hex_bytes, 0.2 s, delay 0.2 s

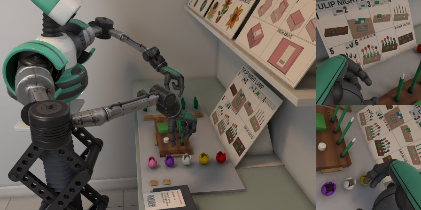R 59 569 997, 0 100 0, 65 0 76, 47, tips 15 16 125, 24 77 125, 6 78 126, -10 40 66, -21 39 59. L 62 560 1376, 0 85 -53, -100 5 8, 13, tips 15 -27 124, 15 -67 125, 6 -43 74, -10 -41 66, -22 -39 60. Base. Camera 723, -1 40 91, 100 2 0

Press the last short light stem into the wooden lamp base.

80080080080080080082180080080080080080080080080080080080080080080060E8407DD7D08037D3DE3800800800800800800800800800800800800800800800800800800
